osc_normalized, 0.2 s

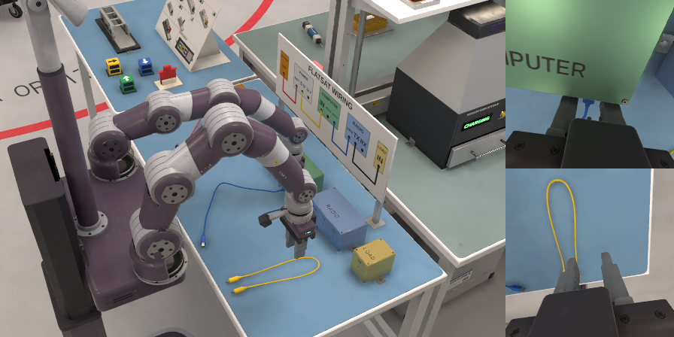R 409 -237 182, 1 0 -100, 2 -100 0, 32. L 570 95 50, -9 0 -100, 2 -100 0, 32. Base. Camera -144 -1071 1349, 34 66 -67, 90 -44 1

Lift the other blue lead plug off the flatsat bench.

[0.000, 0.000, 0.000, 0.000, 0.000, 0.000, 0.32, -0.016, -0.001, 0.003, -0.002, 0.008, 0.000, 0.32, 0.000, 0.000, 0.000]
